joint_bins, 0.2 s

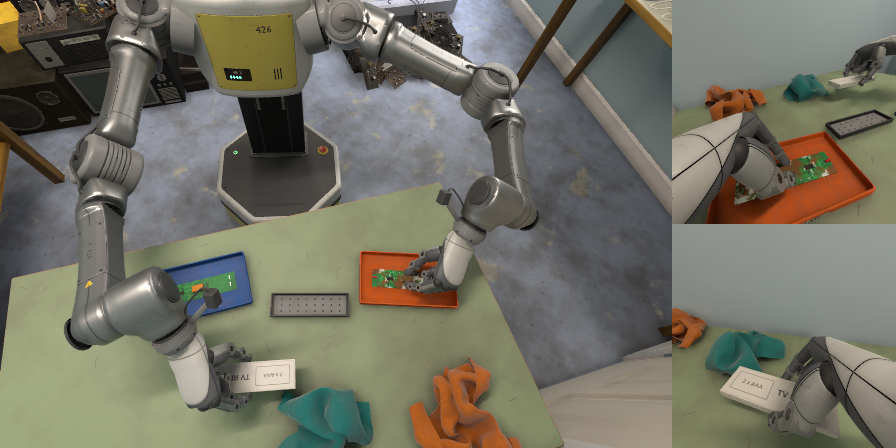R joints 79 22 -33 37 -118 60 -151, 872 6 66, 0 48 -87, 100 0 0, 30, tips 13 17 134, 17 77 135, 7 49 68, -11 46 61. L joints 48 73 -42 77 -70 52 -172, 692 342 24, -6 -53 -85, -99 11 0, 2, tips 16 -37 134, 17 -64 136, 6 -48 73, -11 -44 65. Torso joints 478. Base. Camera 900 137 742, -43 7 -90, 7 100 4

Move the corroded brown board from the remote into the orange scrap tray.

128 128 128 128 128 128 128 35 128 128 128 128 128 128 128 128 128 128 128 128 128 128 128 128 128 128 128 10 128 130 128 128 126 128 128 128 128 128 128 128 128 128 128 128
